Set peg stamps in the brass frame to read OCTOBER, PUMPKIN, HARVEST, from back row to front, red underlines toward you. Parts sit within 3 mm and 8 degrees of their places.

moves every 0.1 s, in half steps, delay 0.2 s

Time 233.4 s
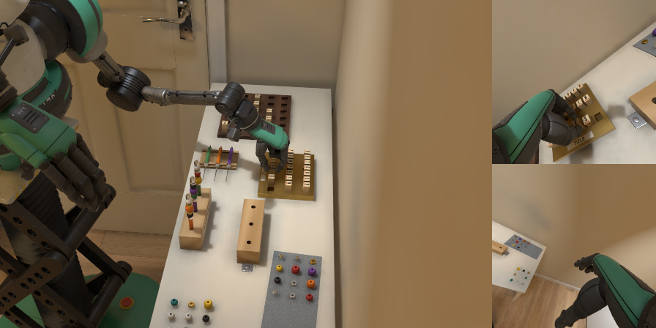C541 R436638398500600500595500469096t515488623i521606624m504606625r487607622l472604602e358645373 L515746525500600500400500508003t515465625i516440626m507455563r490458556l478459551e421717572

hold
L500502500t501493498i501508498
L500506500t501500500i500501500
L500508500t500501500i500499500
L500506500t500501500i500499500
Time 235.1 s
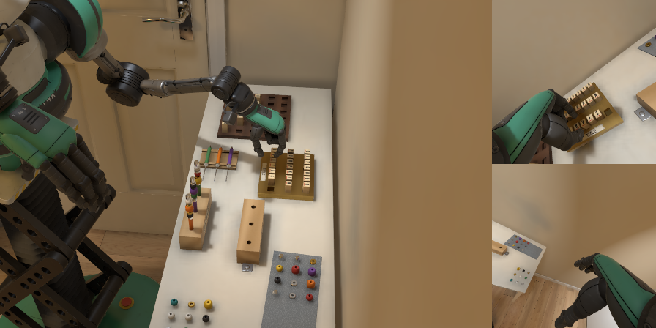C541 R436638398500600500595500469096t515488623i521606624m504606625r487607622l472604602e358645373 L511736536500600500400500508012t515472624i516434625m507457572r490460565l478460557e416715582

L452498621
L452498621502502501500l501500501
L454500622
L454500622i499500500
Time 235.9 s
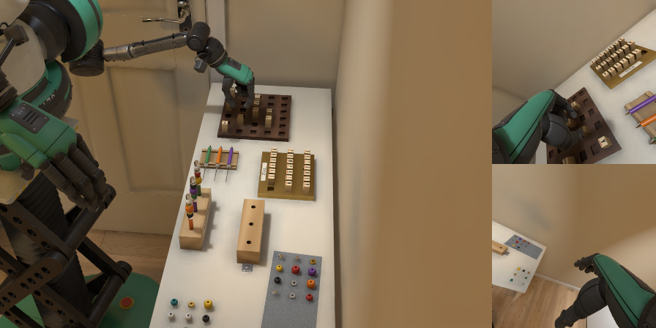C541 R436638398500600500595500469096t515488623i521606624m504606625r487607622l472604602e358645373 L492736585500600500400500509012t515472624i515434625m506457574r490460566l479460560e385706598

L482528548
L491524525
L497516508
hold
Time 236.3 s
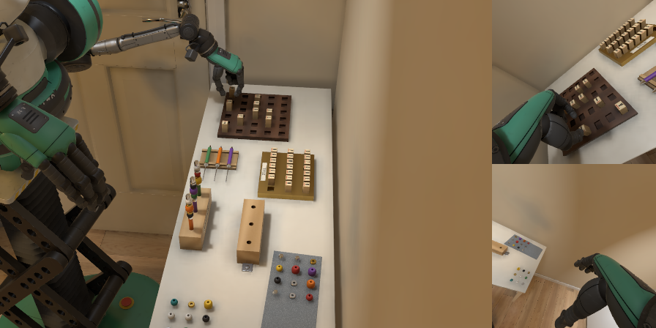C541 R436638398500600500595500469096t515488623i521606624m504606625r487607622l472604602e358645373 L486741599500600500400500509012t515472624i515434625m506457574r490460566l479460560e380705598

hold
hold
L500508500
L500518500
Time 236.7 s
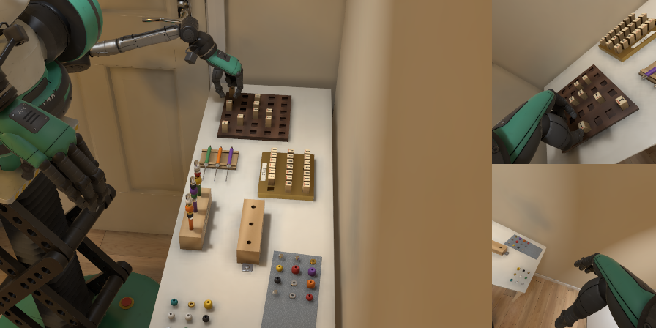C541 R436638398500600500595500469096t515488623i521606624m504606625r487607622l472604602e358645373 L486742600500600500400500509012t515472624i515434625m506457574r490460566l479460560e380705598

L500524500
L500520500
L502516501
L499512502
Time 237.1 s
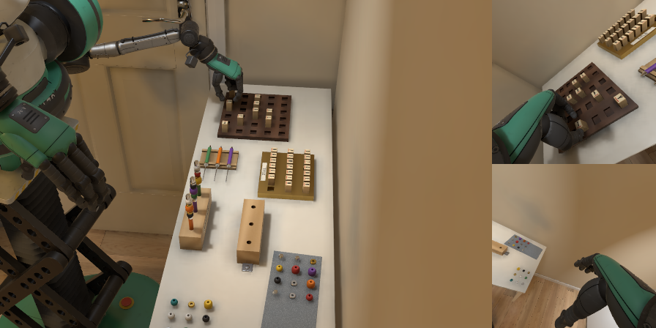C541 R436638398500600500595500469096t515488623i521606624m504606625r487607622l472604602e358645373 L486746600500600500400500509012t515472624i515434625m506457574r490460566l479460560e379706597

L500510500
L500506500
L500502500
hold
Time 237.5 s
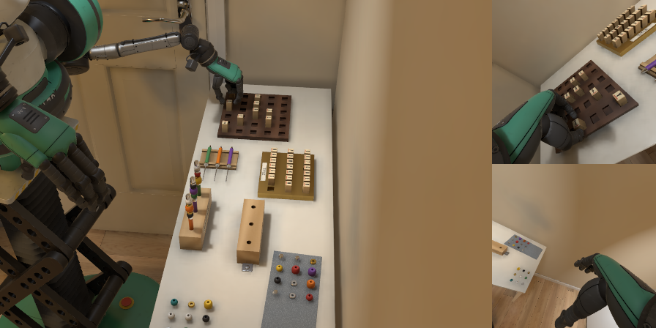C541 R436638398500600500595500469096t515488623i521606624m504606625r487607622l472604602e358645373 L486748600500600500400500509012t515472624i515434625m506457574r490460566l479460560e379706597

hold
Lt500495500i500504500
hold
Li500504500
Lt500496500i501504500
Lt500496500i501504500
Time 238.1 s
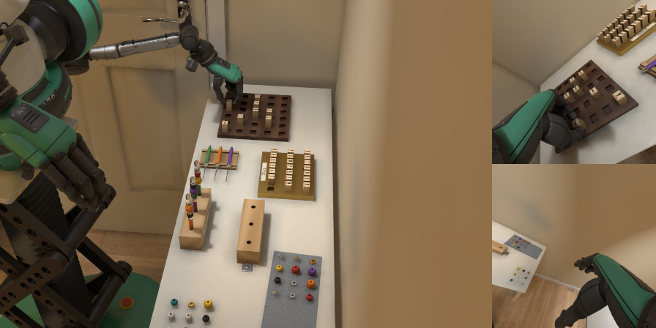C541 R436638398500600500595500469096t515488623i521606624m504606625r487607622l472604602e358645373 L486748600500600500400500509006t515468624i515437625m506457574r490460566l479460560e379706596

Lt500501500i500501500
Lt500495498i500505498l500500499
Lt501490496i501510496m500500497r500500497l500500497
Lt502485495i502513495
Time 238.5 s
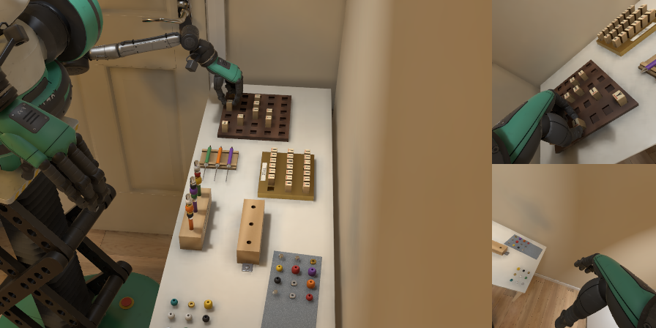C541 R436638398500600500595500469096t515488623i521606624m504606625r487607622l472604602e358645373 L486748600500600500400500509005t515468625i516439626m506457574r490460566l479460560e379706596

Li502512496m501500497r500500497
L500494500t501487496m500500497r500500497l501499498
L500484500m500500497l501499498
L500462500m500500497r500500497l501499498
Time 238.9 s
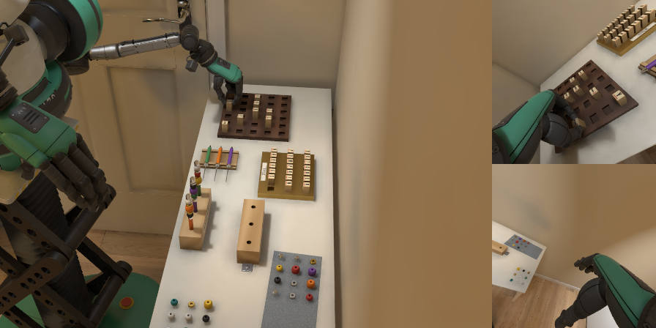C541 R436638398500600500595500469096t515488623i521606624m504606625r487607622l472604602e358645373 L486748600500600500400500509003t515466624i516440625m506457571r490460563l479460557e379706597

L501436498m500500497r500500497l500500498
L506426480
L516434449t502487496m500500497r500499497l500500498
L528452414
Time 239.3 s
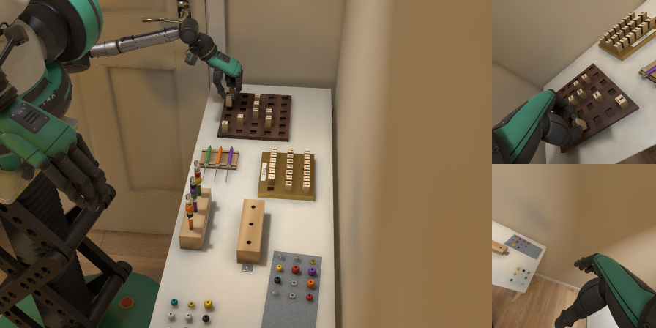C541 R436638398500600500595500469096t515488623i521606624m504606625r487607622l472604602e358645373 L486739600500600500400500509003t515466624i516440625m506456567r490460559l479459554e380705599

L538470387m500500497l500499498
L543486371
L544494367m500499498r499499499
L543498369
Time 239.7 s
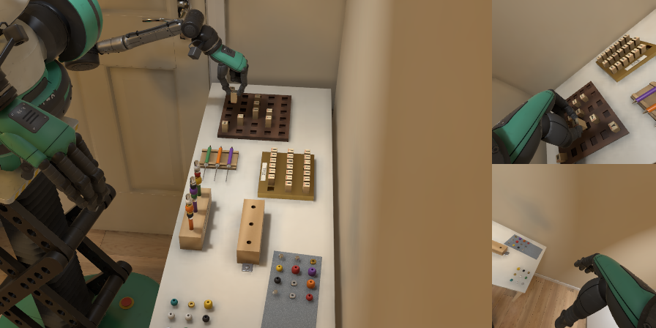C541 R436638398500600500595500469096t515488623i521606624m504606625r487607622l472604602e358645373 L492730581500600500400500509003t515466624i516440625m506456564r490459557l479459552e391706600

L543498369
L544500370e590522455
L544502367e589524438
L544504367e583524425
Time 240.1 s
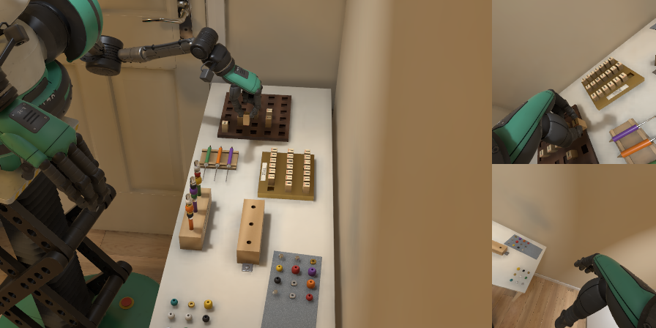C541 R436638398500600500595500469096t515488623i521606624m504606625r487607622l472604602e358645373 L501729554500600501400500509003t515466624i516440625m506455563r490458556l478458551e409709594

L543508369
L538516380
L532528397
L523534427
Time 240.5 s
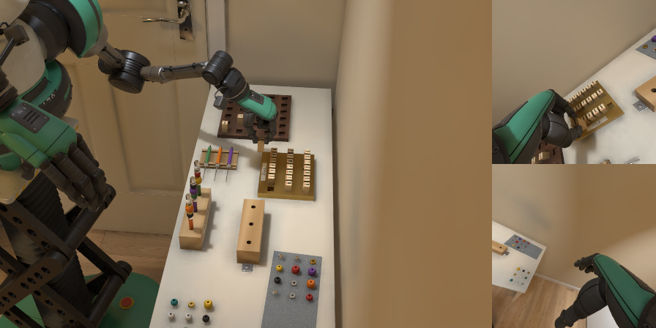C541 R436638398500600500595500469096t515488623i521606624m504606625r487607622l472604602e358645373 L510731527500600501400499509003t515466624i516440625m506455563r490458556l478458551e426713578

L513534461
L504524486
L499512497
L499502502498500499500
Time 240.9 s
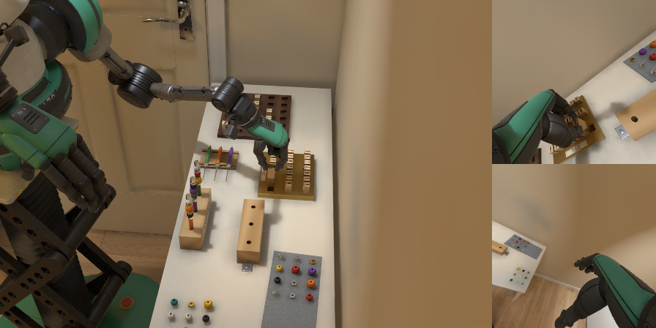C541 R436638398500600500595500469096t515488623i521606624m504606625r487607622l472604602e358645373 L515737514500600501400500509003t515466624i516440625m506455563r490458556l478458551e429714570

hold
hold
L499510502
L499520502500498500500
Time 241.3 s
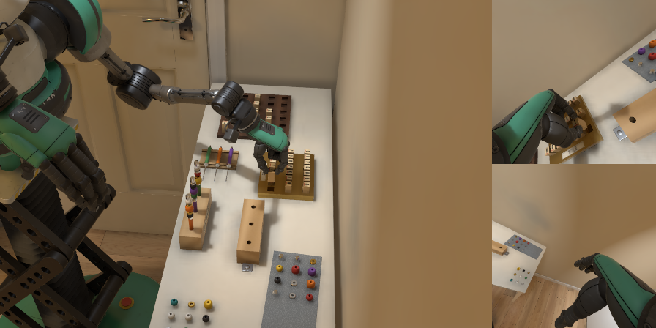C541 R436638398500600500595500469096t515488623i521606624m504606625r487607622l472604602e358645373 L514737514500600500400500509003t515466624i516440625m506455563r490458556l478458551e428715571

L499528502
L500526500
L500524500
L500520500
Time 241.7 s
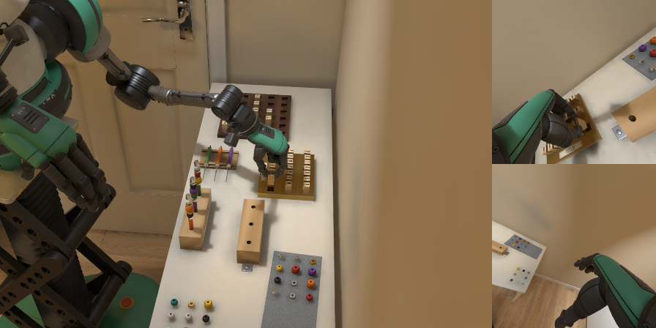C541 R436638398500600500595500469096t515488623i521606624m504606625r487607622l472604602e358645373 L514742514500600500400500508003t515466624i516440625m506455563r490458556l478458551e427715571

L500518500
L500514500
hold
hold
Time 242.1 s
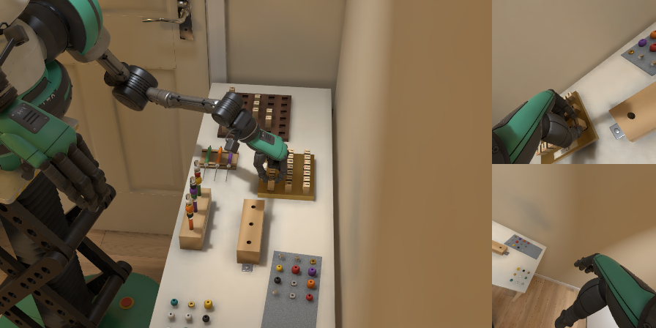C541 R436638398500600500595500469096t515488623i521606624m504606625r487607622l472604602e358645373 L514746514500600500400500508003t515466624i516440625m506455563r490458556l478458551e426716571

hold
L500502500t501494498i501506498
L499506502t501500500i500501500
L499508502t500501500i500499500
L500506500t500501500i500498500
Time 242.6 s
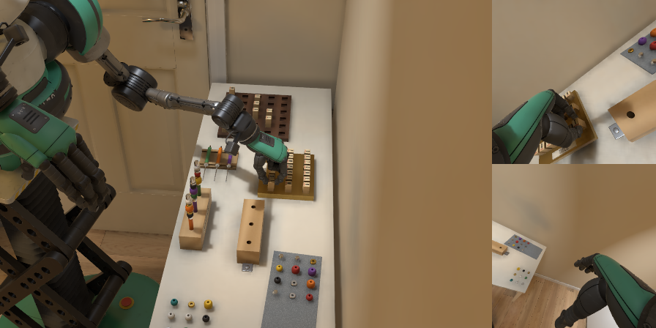C541 R436638398500600500595500469096t515488623i521606624m504606625r487607622l472604602e358645373 L514747514500600500400500508004t516466624i516440625m506455563r490458556l478458551e425716571

Lt500502500i500498500
Lt500503500i500497500
L500498500t500506500i500495500m500501504r500501504l500501501
L500496500l501502505
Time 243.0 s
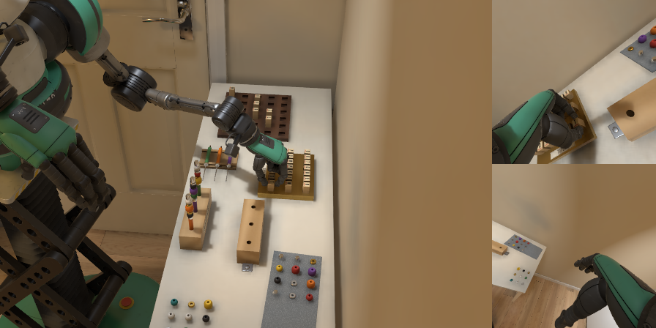C541 R436638398500600500595500469096t515488623i521606624m504606625r487607622l472604602e358645373 L514748514500600500400500508007t516468624i516437625m506455563r490458556l478458551e425716571

L500484500t499504500i499497500m500500506r501502504l500501504
L500466500i499498500m500500506r500501505l500501503
L500438504m500500503r500500504l500500502
L501414510m500500502
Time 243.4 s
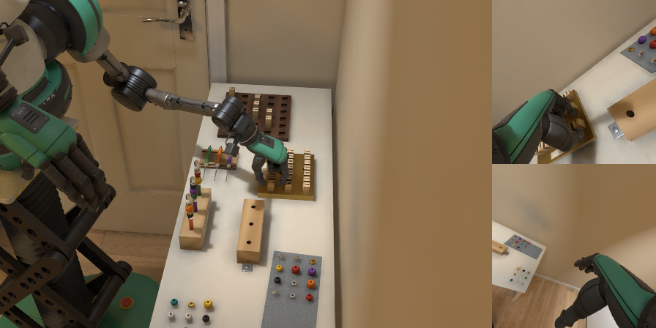C541 R436638398500600500595500469096t515488623i521606624m504606625r487607622l472604602e358645373 L514746514500600500400500508015t515474624i515432625m506456568r490460561l478460555e426716571

L505404527t500501500m500500502r500500502l500500502
L509410546r500500502
L512432571m500500502l500500502
L515456590499502502500m500500502
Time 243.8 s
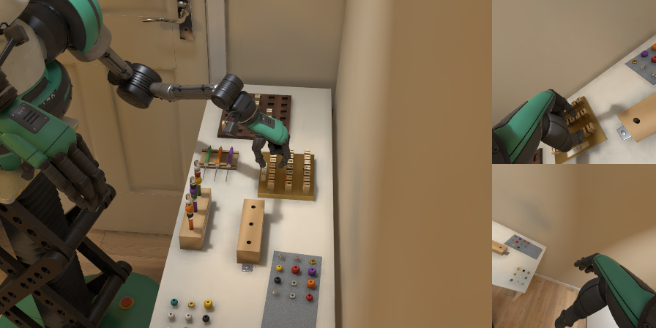C541 R436638398500600500595500469096t515488623i521606624m504606625r487607622l472604602e358645373 L515729518501600500400501508016t515475624i515431625m507457571r490460565l478460557e431713573

L516480602l501500501
L518492603
L516498595l501501501
L514500582501500498500
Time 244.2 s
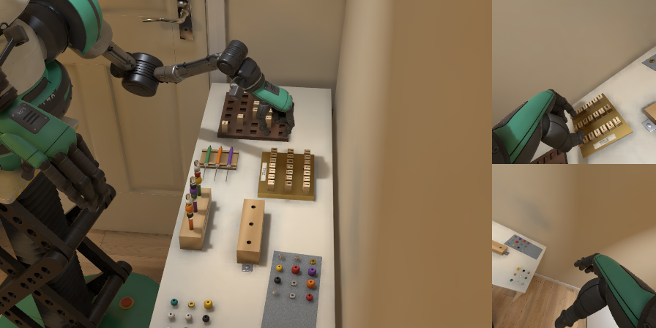C541 R436638398500600500595500469096t515488623i521606624m504606625r487607622l472604602e358645373 L518721536500600500400500509016t515475624i515431625m507457573r490460566l478460559e429709582

L510500559
L505500536
L501498517
hold
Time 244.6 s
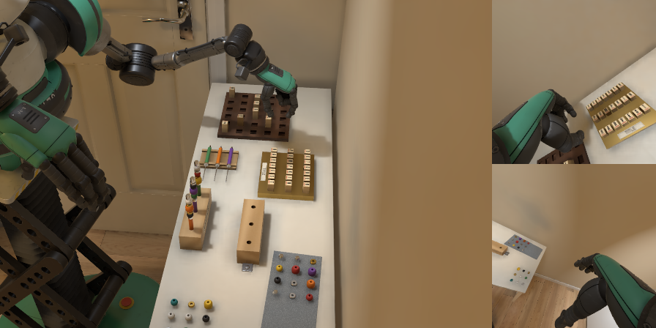C541 R436638398500600500595500469096t515488623i521606624m504606625r487607622l472604602e358645373 L521721551500600500400500509016t515475624i515431625m507457573r490460566l479461560e426708588

L500500500
hold
hold
hold
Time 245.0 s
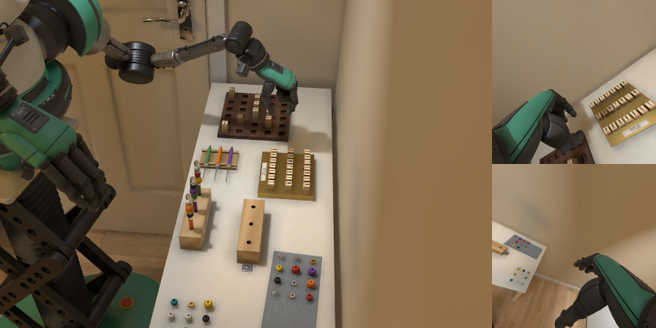C541 R436638398500600500595500469096t515488623i521606624m504606625r487607622l472604602e358645373 L521721553500600500400500509016t515475624i515431625m507457573r490460566l479461560e426708588

hold
hold
hold
hold
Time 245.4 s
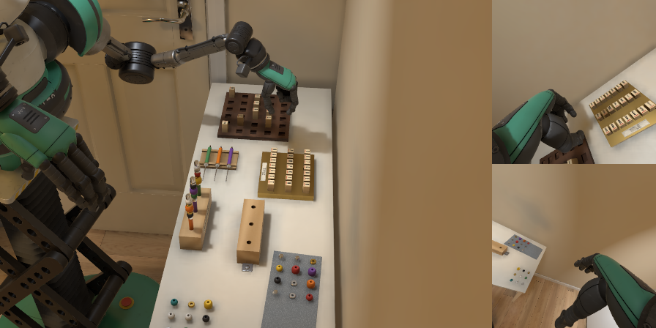C541 R436638398500600500595500469096t515488623i521606624m504606625r487607622l472604602e358645373 L521721553500600500400500509016t515475624i515431625m507457573r490460566l479461560e426708588

hold
hold
hold
hold
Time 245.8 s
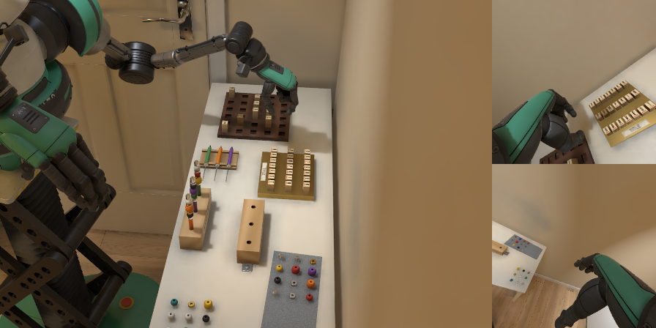C541 R436638398500600500595500469096t515488623i521606624m504606625r487607622l472604602e358645373 L521721553500600500400500509016t515475624i515431625m507457573r490460566l479461560e426708588

done
